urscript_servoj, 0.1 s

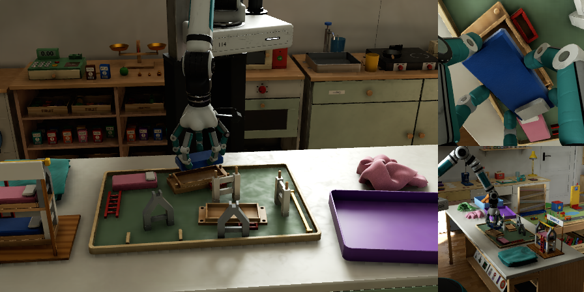R joints 32 42 109 1 29 58, 479 -259 92, 0 1 -100, -2 -100 -1, 100, tips 0 -61 147, 36 -12 146, 35 45 146, -34 45 146, -34 -11 145. Torso joints 697. Base. Camera 1607 -716 703, -82 37 -43, 41 91 0
servoj([0.5583, 0.7354, 1.9070, 0.0179, 0.5064, 1.0150])
rq_move(94)
set_thumb([0.000, -0.061, 0.147])
set_index([0.036, -0.012, 0.146])
set_middle([0.035, 0.045, 0.146])
set_ring([-0.034, 0.045, 0.146])
set_little([-0.034, -0.011, 0.145])
set_torso([0.697])
set_base([0.000, 0.000, 0.0000])

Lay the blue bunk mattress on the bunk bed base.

servoj([0.5597, 0.7860, 1.8946, 0.0023, 0.4633, 1.0374])
rq_move(117)
set_thumb([0.000, -0.053, 0.147])
set_index([0.029, -0.011, 0.144])
set_middle([0.027, 0.038, 0.145])
set_ring([-0.024, 0.037, 0.145])
set_little([-0.029, -0.010, 0.143])
set_base([0.000, 0.000, -0.0002])
